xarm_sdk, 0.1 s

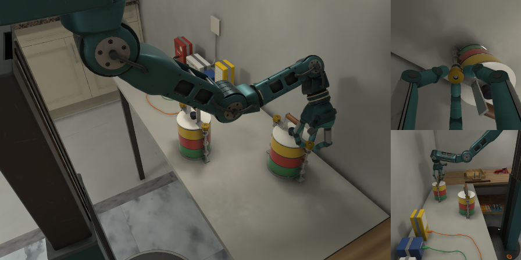R 608 -75 179, 0 0 -100, -11 99 0, 28, tips 0 -23 152, 20 11 152, -19 11 152. Base. Camera 8 -565 860, 30 69 -66, 90 -43 -4
arm.set_servo_cartesian([608.3, -75.4, 179.3, 179.9, -0.2, -173.9])
arm.set_gripper_position(160)
arm.move_thumb(0.0, -22.5, 151.7)
arm.move_index(19.8, 11.4, 151.9)
arm.move_middle(-18.5, 10.7, 152.3)
base.move(0.0, 0.0, 0.0)

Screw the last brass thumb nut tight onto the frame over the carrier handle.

arm.set_servo_cartesian([607.4, -75.6, 179.2, 179.9, -0.2, -147.4])
arm.set_gripper_position(140)
arm.move_thumb(0.0, -19.4, 152.6)
arm.move_index(20.0, 12.0, 152.8)
arm.move_middle(-15.4, 9.6, 153.1)
base.move(0.1, 0.0, 0.0)
